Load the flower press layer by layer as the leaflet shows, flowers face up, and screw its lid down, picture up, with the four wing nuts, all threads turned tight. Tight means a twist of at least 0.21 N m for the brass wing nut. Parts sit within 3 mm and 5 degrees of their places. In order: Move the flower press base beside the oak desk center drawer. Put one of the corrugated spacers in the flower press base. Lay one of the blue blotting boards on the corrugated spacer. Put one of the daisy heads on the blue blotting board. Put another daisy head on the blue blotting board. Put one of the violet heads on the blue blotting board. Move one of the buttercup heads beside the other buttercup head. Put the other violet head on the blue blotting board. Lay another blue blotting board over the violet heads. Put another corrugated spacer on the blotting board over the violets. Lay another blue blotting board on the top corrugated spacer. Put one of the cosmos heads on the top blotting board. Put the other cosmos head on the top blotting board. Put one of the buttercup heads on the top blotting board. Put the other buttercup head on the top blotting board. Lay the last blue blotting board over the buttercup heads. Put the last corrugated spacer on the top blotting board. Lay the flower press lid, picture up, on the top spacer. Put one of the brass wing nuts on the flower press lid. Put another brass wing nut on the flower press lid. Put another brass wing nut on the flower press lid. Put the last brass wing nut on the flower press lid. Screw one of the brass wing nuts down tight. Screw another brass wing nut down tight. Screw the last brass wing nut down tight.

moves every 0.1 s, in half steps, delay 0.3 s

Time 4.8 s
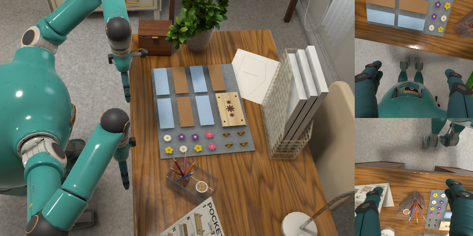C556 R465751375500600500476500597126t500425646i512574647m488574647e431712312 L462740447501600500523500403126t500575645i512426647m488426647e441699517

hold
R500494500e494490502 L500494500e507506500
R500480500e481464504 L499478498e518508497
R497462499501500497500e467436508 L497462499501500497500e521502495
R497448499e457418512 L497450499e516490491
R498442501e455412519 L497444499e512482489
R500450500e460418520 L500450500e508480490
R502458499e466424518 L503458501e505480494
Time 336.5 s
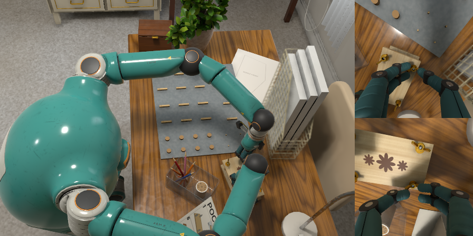C556 R564797370500600500560500420013t500484630i512515631m488515631e526730306 L574792406500600501574499567014t500516645i512486647m488485647e518722454

R498524501500542500500 L501524502500542500500
R496508505500588500500 L502508503498586501500
R496500505500606500500 L503500505498606501500
R497500507500610500500 L505502504500610500500
R497500507500612500500t500499500e501494504 L506502501500612500500
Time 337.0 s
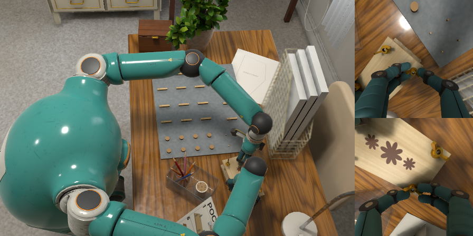C556 R564802370500600500578500437013t500484630i512515631m488515631e526732306 L574796406500600500555500584014t500516645i512486647m488485647e518723454

R499500506500612500500 L506500501500612500500
R502500506500610500500 L506500501498610501500
R502502506500612500500 L504502499498612501500
R503500505500612500500 L506500498500612500500
R505500504500612500500 L505500497499612498500
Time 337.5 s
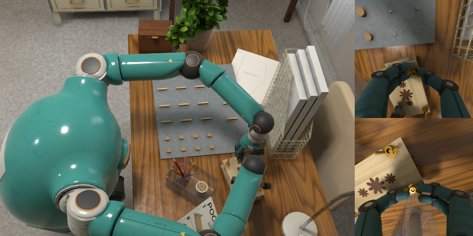C556 R564802371500600500478500402014t500484629i512515631m488515631e526732307 L575796407500600500599500488014t500516645i512486647m488485647e518726454

R507500503500612500500 L505500497500612500500
R506500501498610501500e503492508 L502500496500610500500
R504500499498598501500 L502500496498598501500
R504500499500584500500 L501500497498584501500
R504500499500576500500 L501500497500576500500
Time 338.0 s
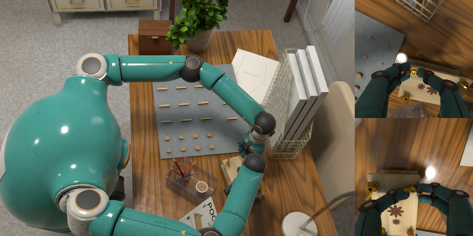C556 R565802373500600500405500469014t500484629i512515631m488515631e526732309 L577796406500600501540501408014t500516646i512486647m488485647e519728452

R503500498500572500500 L501500497500572500500
R503500498500566500500 L501500497500566500500
R504500495500562500500 L499500498500562500500
R502500496500558500500 L499500498500558500500
R502500496500554500500 L497500499500554500500
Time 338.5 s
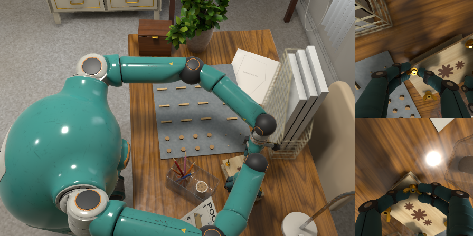C556 R566802373500600500409500542014t500484629i512515631m488515631e527731310 L577797405500600500467500406014t500517646i512486647m488485646e519730451

R502500496500544500500 L497500499500544500500
R505500497500534500500 L498500501500534500500
R503500498500520500500 L498500501500520500500
hold
Ri500498499 Lt500499500
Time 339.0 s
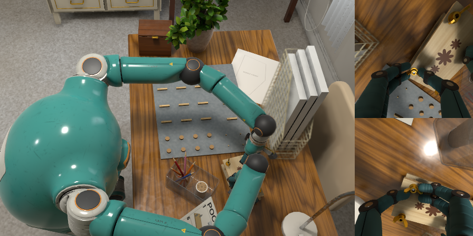C556 R566802373500600500438500578014t500484629i512516631m488515631e527731310 L577797404500600500428500430014t500517646i512486647m488485647e519730451

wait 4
Rt500498501
Ri500497499
Lt500499499
hold
hold
hold
Ri500497499
Rt500498501 Lm500501500
hold
hold
R504500495500518500500i500496498 L497500502501512502500
R504500495500534500500 L497500502499524503500
R504500495499534498500 L497500502498526501500
R504500495499528498500t500497501 L497500502500520500500e499492503
R504500495500518500500i500496499 L497500502500512500500t500499500
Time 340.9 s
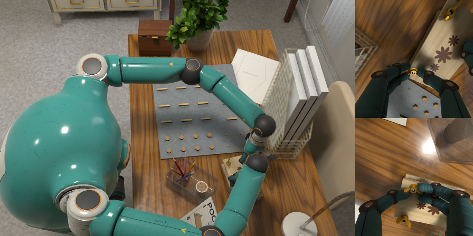C556 R566802373500600500446500584014t500484629i512516631m488515631e527731310 L577797404500600500423501437014t500516645i512486647m488485647e519730451

hold
L497500502501504502500
Lt500500501
Lm500502499
Lt500501500
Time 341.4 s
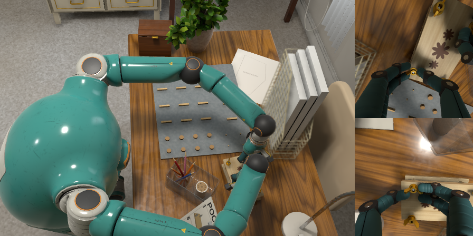C556 R566802372500600500463500593014t500484629i512515631m488515631e527731310 L576797404501600500415500448013t500516645i512486647m488484647e519730451

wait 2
Lm500503499
Ri500496498 Lt500501500
R504500495500496500500
R502500496500468500500
R502498499500442500500 Lt500501500
R502486499500454500500
R501472502500482500500t500501500 L498500501
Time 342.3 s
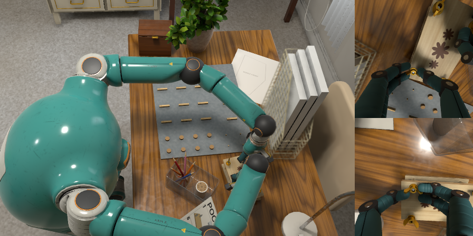C556 R566802372500600500461500592014t500484629i512515631m488515631e527731310 L576797404500600500414500448014t500516645i512486647m488484647e519730451

R500466500
R498472501t500502499
R500484500i500502501
Ri500503501
hold
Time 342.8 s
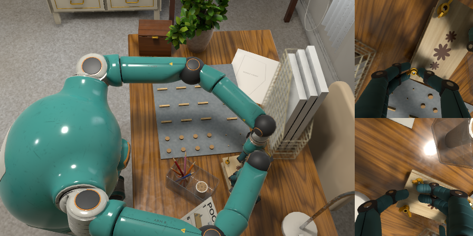C556 R566797372500600500436500577014t500482630i512512629m488515631e527729309 L576797404500600500414500449014t500517645i512486647m488485646e519730451

Ri500502501 Lm500502500
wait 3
R498500501 Lt500499500
hold
hold
Lm500501499
hold
Re499484503
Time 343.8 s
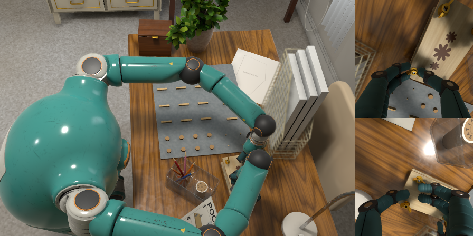C556 R566795372500600500437500577014t500484629i512515630m488515631e527728309 L576797404500600500414500449014t500516646i512486647m488485647e519730451

R501500502e498466504
Re497452509
R500500500500500500500e497456509
Re496456512 Lm500501500
Re497458517
Re495452521
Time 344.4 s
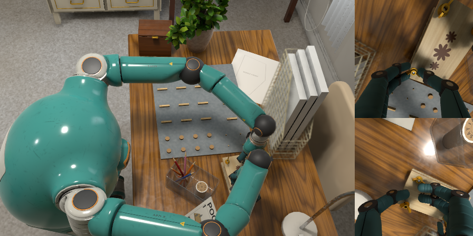C556 R566795373500600500437500577014t500484629i512515630m488515631e526722311 L576796404500600500414500449014t500516646i512486647m488485646e519730451

Re496460522
R501498502e496472515
Re498488508 Lm500502500
hold
hold
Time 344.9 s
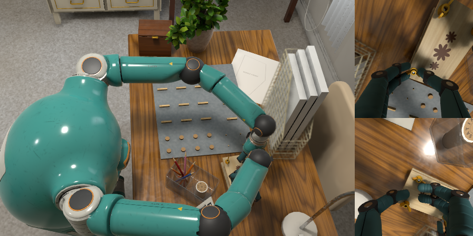C556 R566795372500600500437500577014t500484629i512515630m488515631e525711315 L576796404500600500414500449014t500516646i512486647m488485647e519730451

hold
L501500502500466500500
L502498503500436500500
L501484502500452500500
L500470500500478500500m500499500
L498468497500470500500
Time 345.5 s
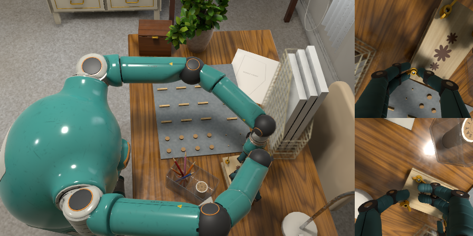C556 R566795373499600500437500577014t500484629i512515630m488515631e525709317 L576797404500600500416500446014t500516646i512486647m488485647e519730451

R502498499502496499500 L497474495500448500500
R507488495502474499500 L493482490502434499500
R516480491500448500500 L491490487502428499500
R520480484499432498500 L488494486500424500500
R520488476499424498500 L489496488500424500500
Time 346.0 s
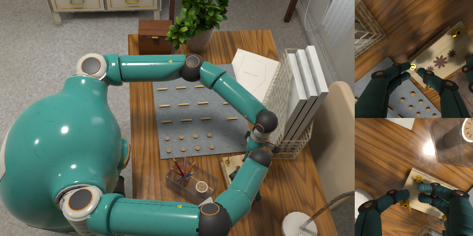C556 R566795372500600500436500577014t500484629i512515630m488515631e525709316 L576791404500600500445500416013t500516646i512486647m488485647e519726451

R518494473500420500500 L491498487500424500500
R515498473498420501500 L491500487500424500500
R515498473500420500500 L489500488500424500500
R515500475500420500500 L489500488500424500500
R517500479500420500500e499508491 L489500491500422500500
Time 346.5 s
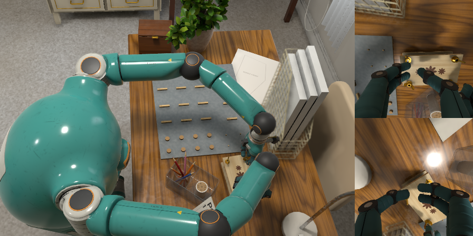C556 R571791368500600500403500526014t500484629i512515630m488515631e525711312 L573789401500600500517500402013t500516646i512486647m488485647e518724451

R517500483499420498500e501506497 L487502492500424500500
R519500496499418498500e505512507 L487500495500424500500
R518502512500418500500e507514517 L488500496501424502500e498486501
R513500523500420500500 L489500498501424502500
R508498526499420498500 L487498499502424499500
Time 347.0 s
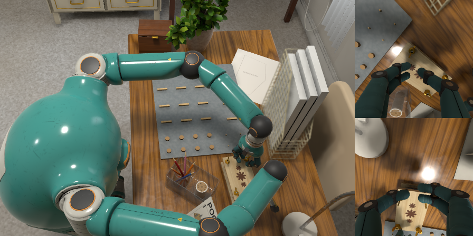C556 R576791362500600500412500453014t500484629i512515630m488515631e525714309 L570789398500600500578500437013t500516646i512486647m488485647e518722451

R505502528500420500500 L484500501502424499500
R506502533500420500500 L485500503500424500500
R507502532500420500500 L485502503500424500500
R508506533500422500500 L485500503500424500500
R508510529500432500500 L486500505500424500500
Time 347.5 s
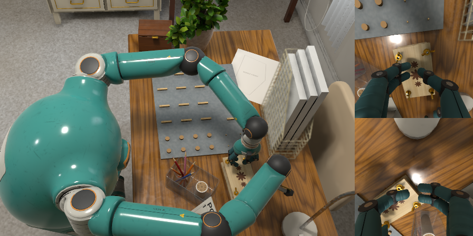C556 R579791366500600500461500408014t500484629i512515630m488515631e527718315 L567789397500600500600500496013t500516646i512486647m488485647e518719452

R508514522500446500500 L486500505500424500500
R506510513502468499500 L485500506500424500500
L486500507500424500500
L484500509501424502500
L482500510501424502500
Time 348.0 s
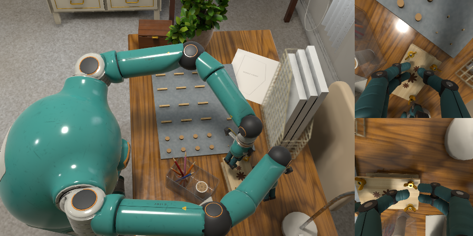C556 R581793375499600500532500405014t500484629i512515630m488515631e529722323 L563789398500600500574500567013t500516646i512486647m488485647e517716456

L482500510500430500500
L485500510500438500500e494480509
L490500507500462500500
hold
hold
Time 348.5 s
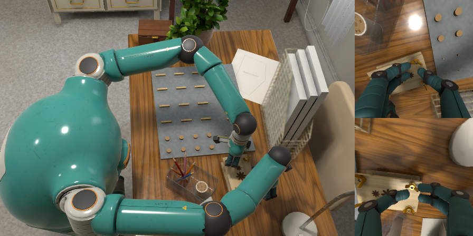C556 R581793376500600501537501407014t500484629i512515630m488515631e529723323 L559789400500600500520500598013t500516646i512486647m488485647e516712459

hold
hold
hold
hold
R490510500499496498500 L496506501500482500500
R480520499499494498500 L492514503500466500500
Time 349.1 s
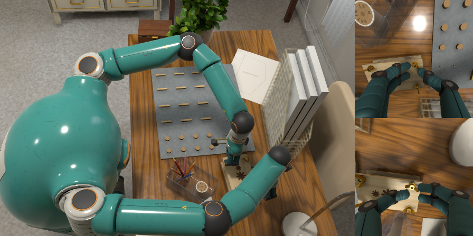C556 R581793376500600501537501407014t500484629i512515630m488515631e529723323 L557789401500600500497500600013t500516646i512486647m488485647e515710460

R484530499 L494526502500474500500
R496532501500506500500 L497532499500498500500
R499522503501546502500 L499524503500546500500
R499508506501588502500 L501508504500588500500
R499502506500608500500e502486513 L500502507500608500500
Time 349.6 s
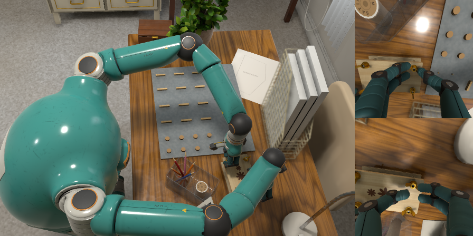C556 R578797375501600500539500408014t500484629i512515630m488515631e528724321 L556792401500600500481500598013t500516646i512486647m488485647e515711460

R500500507500612500500 L502500506498614501500
R502500506500614500500 L503500505498614501500
R503500505500614500500 L502500503500612500500
R503500505500612500500 L504500502500612500500
R505500504500612500500 L506500501498614501500e501510502
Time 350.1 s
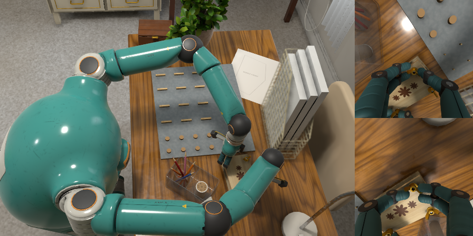C556 R578800377500600500456500410014t500484629i512515631m488515631e529723323 L556795403500600500562500579013t500516646i512486647m488485647e516716462

R507500503500614500500 L506502501498614501500
R506500501500614500500 L504500499500612500500
R504500499502612499500t500500501 L505500497500612500500
R506500498502612499500 L505500497498612501500
R505500497501612502500 L504500495497614499500
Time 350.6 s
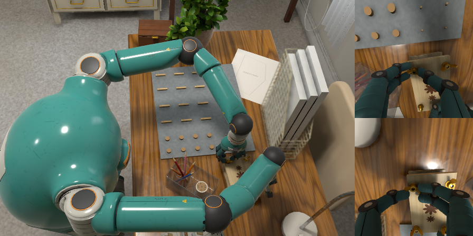C556 R579800378500600500400500493014t500484629i512515631m488515631e529722326 L558795404500600500599500486014t500516646i512486647m488485647e516719463

R505500497501614502500t500501500e498488511 L504502495499614498500e502506499
R504500495500612500500 L503500493500614500500m500500499
R502498496500602500500 L501498494500604500500
R501484497500560500500 L501484497500560500500t500501500
R500472500500508500500i500499500 L501468502500506500500
